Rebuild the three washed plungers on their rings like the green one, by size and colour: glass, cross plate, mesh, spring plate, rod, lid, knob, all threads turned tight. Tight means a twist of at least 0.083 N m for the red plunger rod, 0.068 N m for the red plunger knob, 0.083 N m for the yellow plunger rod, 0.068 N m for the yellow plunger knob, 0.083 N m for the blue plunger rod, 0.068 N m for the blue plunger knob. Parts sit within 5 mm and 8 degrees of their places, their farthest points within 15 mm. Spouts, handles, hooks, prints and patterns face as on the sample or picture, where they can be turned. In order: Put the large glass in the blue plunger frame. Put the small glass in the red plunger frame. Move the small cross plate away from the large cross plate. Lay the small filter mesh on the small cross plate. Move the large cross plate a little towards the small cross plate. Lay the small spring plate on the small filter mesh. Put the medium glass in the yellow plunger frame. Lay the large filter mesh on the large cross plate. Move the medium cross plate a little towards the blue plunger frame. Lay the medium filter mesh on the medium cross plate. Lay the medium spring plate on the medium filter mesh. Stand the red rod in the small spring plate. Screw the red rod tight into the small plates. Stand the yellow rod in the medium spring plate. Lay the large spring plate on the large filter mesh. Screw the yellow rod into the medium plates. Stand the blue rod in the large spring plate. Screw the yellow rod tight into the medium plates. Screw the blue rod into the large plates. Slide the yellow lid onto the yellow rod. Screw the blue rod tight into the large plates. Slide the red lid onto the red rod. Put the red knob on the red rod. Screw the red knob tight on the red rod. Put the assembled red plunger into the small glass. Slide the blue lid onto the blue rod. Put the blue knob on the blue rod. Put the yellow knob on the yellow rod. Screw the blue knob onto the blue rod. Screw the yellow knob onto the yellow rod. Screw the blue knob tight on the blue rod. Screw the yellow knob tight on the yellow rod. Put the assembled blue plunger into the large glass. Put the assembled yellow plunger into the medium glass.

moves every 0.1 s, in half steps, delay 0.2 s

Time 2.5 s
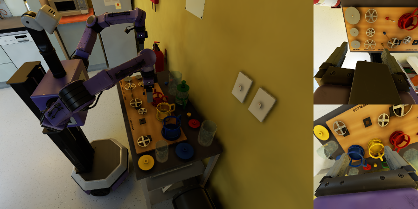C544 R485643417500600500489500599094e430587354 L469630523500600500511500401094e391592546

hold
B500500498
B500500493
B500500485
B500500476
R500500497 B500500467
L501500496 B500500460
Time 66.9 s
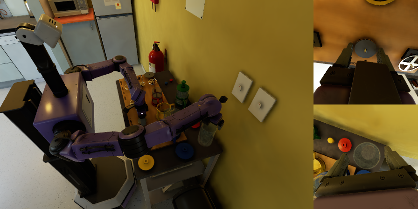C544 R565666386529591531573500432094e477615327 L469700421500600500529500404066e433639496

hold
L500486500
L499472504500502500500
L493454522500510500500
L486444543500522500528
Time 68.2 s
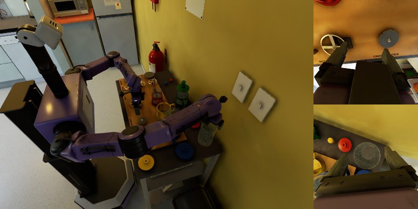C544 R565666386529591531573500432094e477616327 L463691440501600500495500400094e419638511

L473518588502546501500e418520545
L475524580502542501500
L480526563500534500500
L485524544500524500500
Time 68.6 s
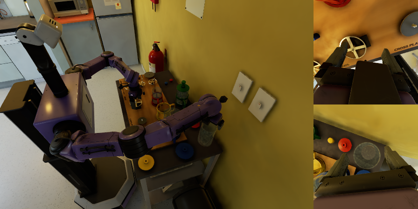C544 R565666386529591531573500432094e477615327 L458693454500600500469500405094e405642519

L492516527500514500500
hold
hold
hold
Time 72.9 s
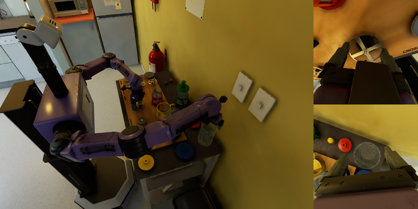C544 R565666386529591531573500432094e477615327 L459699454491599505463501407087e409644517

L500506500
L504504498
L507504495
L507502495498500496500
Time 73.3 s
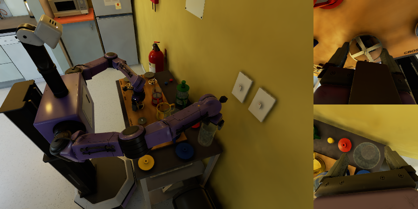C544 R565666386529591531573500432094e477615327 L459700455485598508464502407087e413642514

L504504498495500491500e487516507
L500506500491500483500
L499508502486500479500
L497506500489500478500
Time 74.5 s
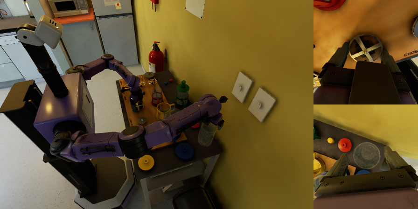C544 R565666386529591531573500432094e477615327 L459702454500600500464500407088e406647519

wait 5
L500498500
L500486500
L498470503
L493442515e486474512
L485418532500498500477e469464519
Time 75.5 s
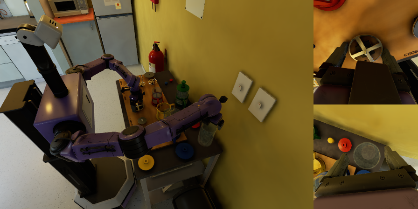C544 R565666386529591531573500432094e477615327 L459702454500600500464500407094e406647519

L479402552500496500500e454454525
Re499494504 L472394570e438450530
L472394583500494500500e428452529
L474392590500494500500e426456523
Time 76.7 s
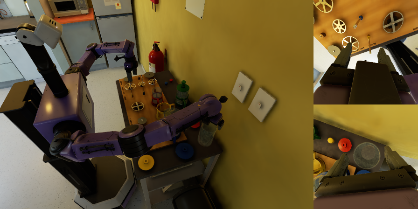C544 R565666386529591531573500432094e477614327 L453660488500600499471499404071e382630526

L534608579
L532620566503496500500
L529622554501496498500
L526618544
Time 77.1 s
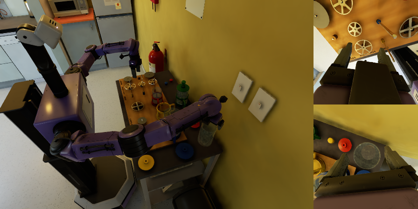C544 R565666386529591531573500432094e477615327 L458669504500600499476499403071e379634527

L521596532501498498500
L515570520
L508540509
hold
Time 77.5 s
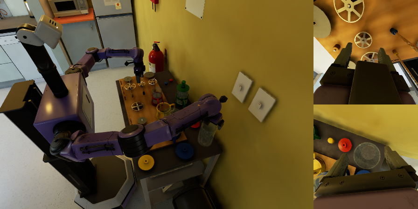C544 R565666386529591531573500432094e477614327 L462687512499600499477499403071e380638527

hold
hold
hold
L500512500
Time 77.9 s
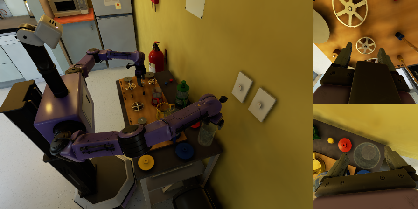C544 R565666386529591531573500432094e477614327 L463692513500600500477500403071e380639527

L500524500
L500532500
L500532500e498516499
L500522500e497510500
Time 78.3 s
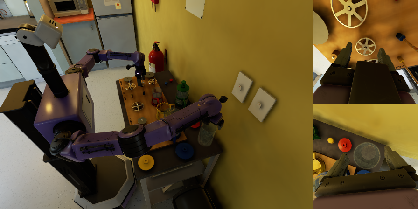C544 R565666386529591531573500432094e477614327 L463694513500600500477500403071e380640527

Le498512499
hold
hold
hold
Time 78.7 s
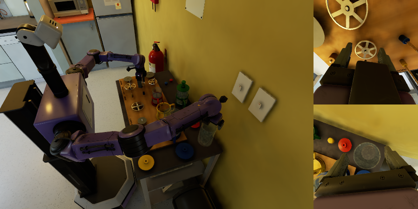C544 R565666386529591531573500432094e477615327 L463698514500600500477500403071e380641527

L500500500500500500485
hold
hold
L500500500500500500497
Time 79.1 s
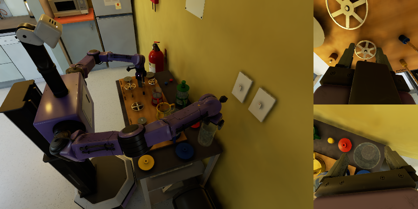C544 R565666386529591531573500432094e477614327 L463698514500600500477500403058e380642527

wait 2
L500486500
L498470499
L499442494
L497416488
L493392474
L488382457
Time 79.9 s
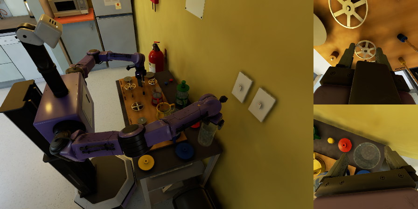C544 R565666386529591531573500432094e477614327 L463695513500600500477500403057e380641527

L481398428
L476424399
L473456374e527486496
L475480362e535494495
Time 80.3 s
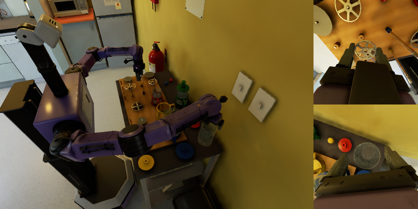C544 R565666386529591531573500432094e477614327 L461677508500600500477500403057e381636527

L480498356
L486510354
L494524354
L500534356e589502471
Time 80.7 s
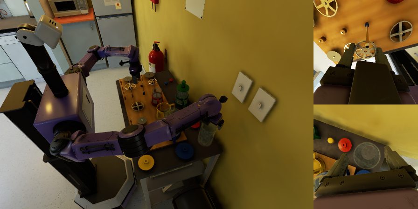C544 R565666386529591531573500432094e477615327 L458672487500600501477501403057e385634526

L505544358e594508465
L511548361e602514456
L517552363e608520445
L523550362e609520434
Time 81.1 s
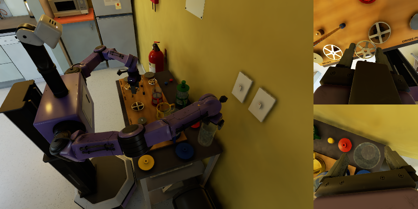C544 R565666386529591531573500432094e477614327 L458676465500600501477501403057e399633522

L529550364e607520424
L533552365e601524415
L539554375e592530410
L538556385e580534410
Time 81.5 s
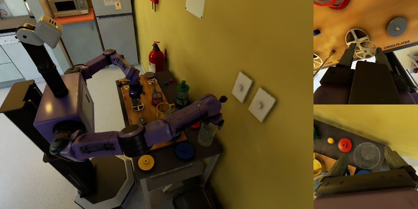C544 R565666386529591531573500432094e477614327 L461684443499600501477501403057e416636513

L533550411
L523540439
L513526467
hold
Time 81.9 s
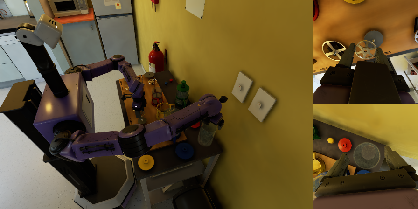C544 R565666386529591531573500432094e477614327 L468692425499600501477501403057e430640499

hold
hold
hold
L501506498
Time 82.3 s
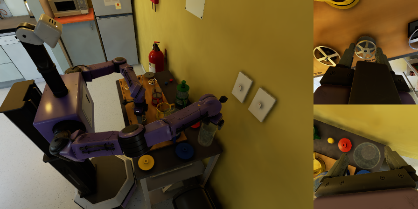C544 R565666386529591531573500432094e477614327 L469696421500600500477500403057e432642496

R500500500 L501510498
L501518498
L500520500
L500520500
L500518500
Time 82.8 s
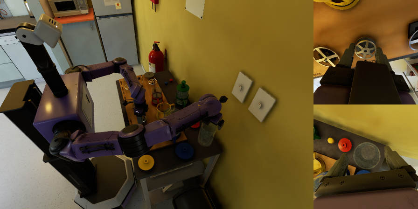C544 R565666386529591531573500432094e477614327 L469697421500600500477500403057e432643496

hold
hold
hold
hold
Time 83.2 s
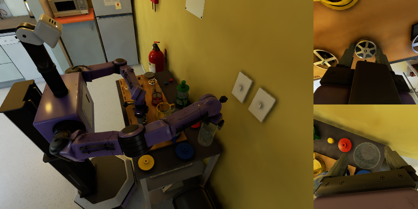C544 R565666386529591531573500432094e477614327 L470700421500600500477500403057e432644496

hold
hold
R500510500 L500500500500500500509
R500522500
R500540500
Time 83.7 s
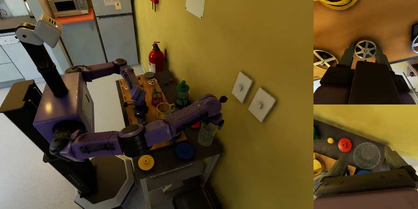C544 R565666386529591531573500432094e477614327 L470700421500600500477500403057e432644496

R500552500
R500550500
R499540502 L500498500
R499524502 L497486500e501500498
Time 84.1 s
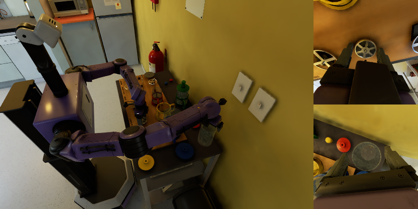C544 R565671386529591531573500432094e477616327 L470700421500600500477500403066e432644496

R499512502500498500482 L499470504
L507446526500496500500
L517428552500494500528
L528422584500488500500e468454546
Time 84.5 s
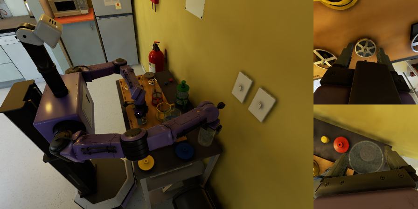C544 R565676386529591531573500432085e478618326 L469699421500600500477500403066e432644496

L533426606500486500500e457464558
R500500500500500500493 L536434621500486500500e448472558
L536438628500486500500e444470558
R500500500500500500504 L535440630500484500500e447472550
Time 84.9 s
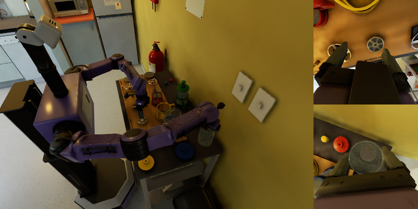C544 R565676386529591531574500432081e478619327 L473687431500600500482500402094e428637502

R500498500 L530440632502484501500e449476544
R499486502 L528438632502484501500
R495472509 L523442631502484501500
R483448530 L521450634501484498500e450482534
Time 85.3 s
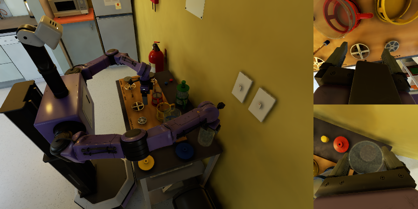C544 R565676386529591531574500432081e478619326 L478677452500600499491499400094e419633511

R469430558 L515460638501482498500e452492531
R451424584 L513482641501482498500e453504529
R439426599 L510504644500482500500e456510526
R426432605 L509526643500484500500e457520525
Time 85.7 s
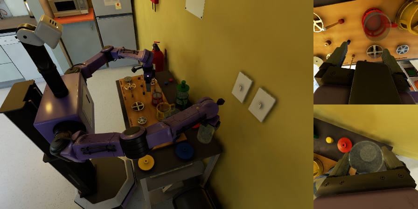C544 R564671390528591531574500432081e477616328 L481669473500600500499500400094e411630516

R418434603 L505540642502484501500e463526521
R410434597 L501546639502484501500e465526518
R404434592500500500500 L497548638503484500500e465528518
R397438584 L493548637501484498500e468524515
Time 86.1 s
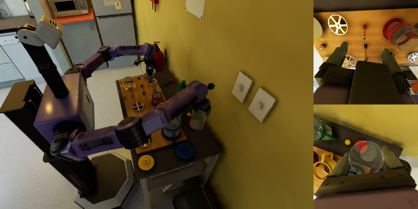C544 R553659406529591531573500432081e475608332 L483671496500600499509499400094e404633520

R391440579e481466511 L490548638501484498500e473524512
R381450572e473452509 L487550638501482498500e477520510
R376462565e471452505 L484550636500484500500e483520505
R375482554e469450503 L485552628501484498500e489518504
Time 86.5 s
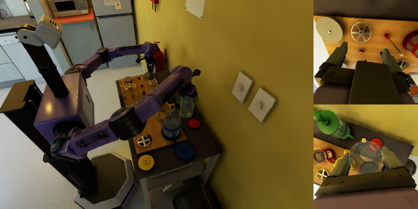C544 R537650420529591531573500432081e471600335 L482679518500600499517500402094e399637522

R380504545e474464500 L482554616501486498500e494518501
R403516532 L484552590503490500500
R433522520 L490542561503492500500
R465518508 L495526532
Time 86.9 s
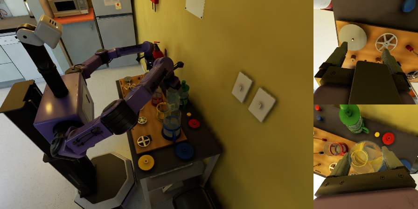C544 R517645429529590531573500432081e466593335 L479687539500600499526499403094e397640523

R486510502
R496502499 L500504503
hold
hold
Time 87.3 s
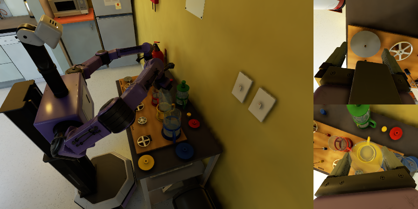C544 R509649432529591531573500432081e465591335 L477693547500600500529500404094e397641523

hold
R493504505
R487510510
R484518510
R487522510
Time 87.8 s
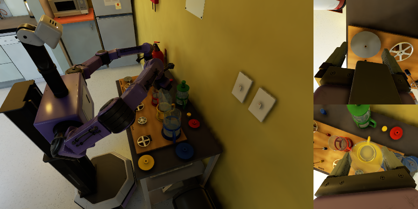C544 R508649432529591531573500432081e465591335 L477693547500600500530500404094e397641523

R493528505
R496530502
R498528499
R498526499
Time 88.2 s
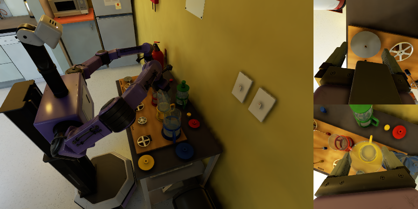C544 R506653433529591531573500432081e466592337 L477693547500600500530500404094e397641523

R500518500
hold
hold
hold
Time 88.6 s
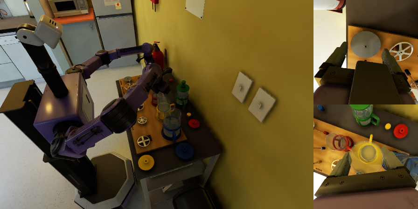C544 R506656433529591531573500432081e467593337 L477693547500600500530500404094e397641523

hold
R498510499
R498522499
R498538499
R500548500
R500556500
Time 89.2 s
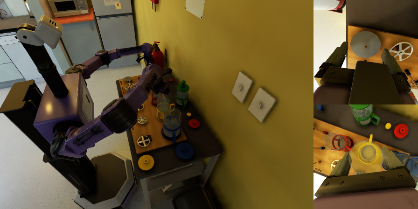C544 R506658433529590531573500432081e467594337 L477693547500600500530500404094e397641523

R500558500
R500552500
R500544500
R500534500
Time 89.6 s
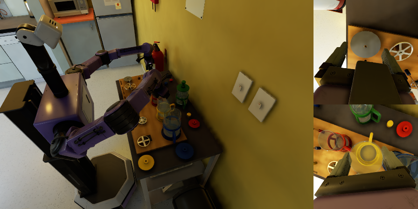C544 R506665433529591531573500432081e469596337 L477693547500600500530500404094e397641523

R500528500
hold
hold
hold
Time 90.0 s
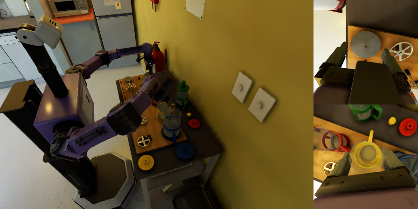C544 R506672433529591531573500432081e470598338 L477693547500600500530500404094e397641523

hold
R501502498500504500500
R501498498500510500500
R501498498500518500500
R501498498500526500500
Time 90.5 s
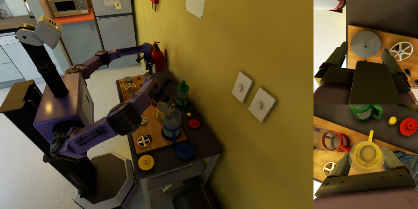C544 R506672433529591531573500432081e470598338 L477693547500600500530500404094e397641523

R501498498500530500500
R501498498500530500500
R501498498500530500500
R502498497500530500500
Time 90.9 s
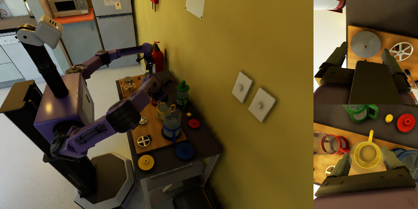C544 R506672433532591528565500424081e469597340 L477693547500600500530500404094e397641523

R500498497500530500500
R500496497500530500500
R500496497500530500500e486486527
R501498498500528500500
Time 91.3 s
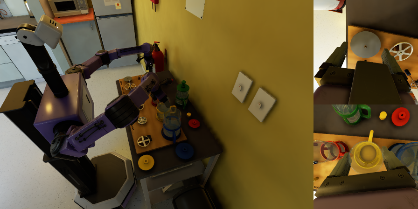C544 R507672433536591522551500414081e467595343 L477693547500600500530500404094e397641523

R501498498500530500500
R500498497498530499500
R500496497498530499500
R500496497500528500500
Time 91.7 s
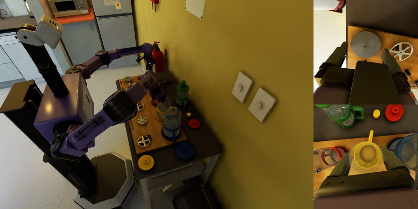C544 R507672433539591516537500407081e466593347 L477693547500600500530500404094e397641523

R500498497500530500500
R500498497500532500500
R500498497501530498500
R498498499500528500500
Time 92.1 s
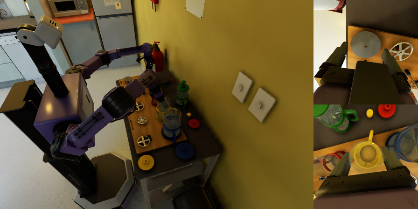C544 R507672432541591509521500402081e464593351 L477693547500600500530500404094e397641523

R498498499500528500500
R498498496500530500500
R500498497500530500500
R500496497501530498500
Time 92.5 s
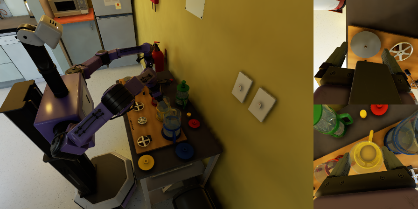C544 R507672432542591502505500400081e463592355 L477693547500600500530500404094e397641523

R500496497500530500500
R500498497501530498500
R498498499500530500500
R497498498500530500500
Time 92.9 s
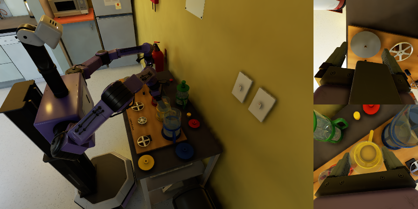C544 R507672431542591495488500401081e462593359 L477693547500600500530500404094e397641523

R498496499500528500500
R497498498498528499500
R500498497498530499500
R497498498498532499500
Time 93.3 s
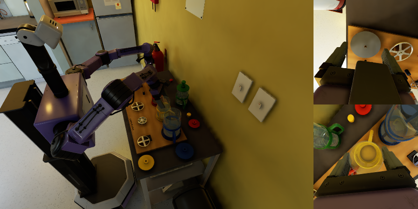C544 R507672431540591488471500404081e461593362 L477693547500600500530500404094e397641523

R500498497500530500500
R497498498501528498500
R497498498500528500500
R497498498501530498500
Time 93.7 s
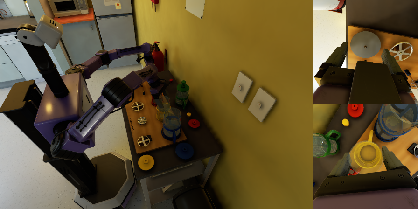C544 R507672431538591481456500410081e460595366 L477693547500600500530500404094e397641523

R498498499500530500500
R498498499500530500500
R499498502500530500500
R497498500500530500500
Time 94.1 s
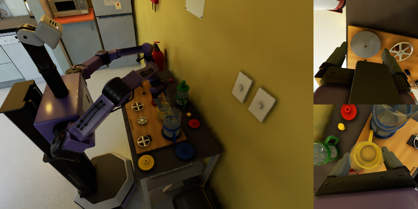C544 R506672430534591475442500419081e459596369 L477693547500600500530500404094e397641523

R497498500500530500500
R496496499500530500500
R498496499501528498500
R497498498501528498500
